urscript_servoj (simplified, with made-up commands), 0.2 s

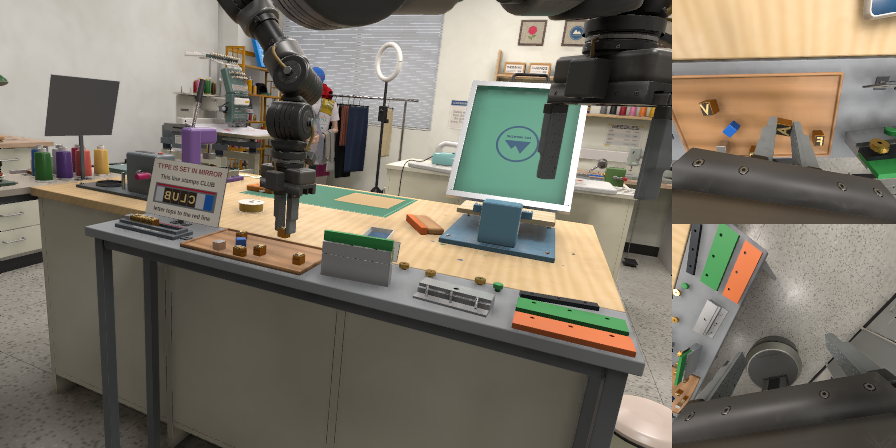R joints 29 -3 5 76 -19 -106 15, 586 -241 247, 0 0 -100, 0 -100 0, 110. L joints 55 32 -114 77 -42 -20 -18, 413 288 59, 0 0 -100, 48 -88 0, 20. Torso joints 945. Base. Camera 152 -589 295, 38 89 -24, 93 -37 8
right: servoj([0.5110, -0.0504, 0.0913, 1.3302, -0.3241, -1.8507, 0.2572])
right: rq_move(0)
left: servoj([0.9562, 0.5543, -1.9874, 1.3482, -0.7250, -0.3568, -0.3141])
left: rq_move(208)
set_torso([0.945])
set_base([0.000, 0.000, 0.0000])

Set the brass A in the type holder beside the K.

right: servoj([0.5104, -0.0503, 0.0914, 1.3315, -0.3243, -1.8511, 0.2571])
left: servoj([0.9573, 0.6765, -2.1002, 1.5009, -0.6044, -0.4138, -0.6055])
left: rq_move(254)
set_base([0.000, 0.000, 0.0002])
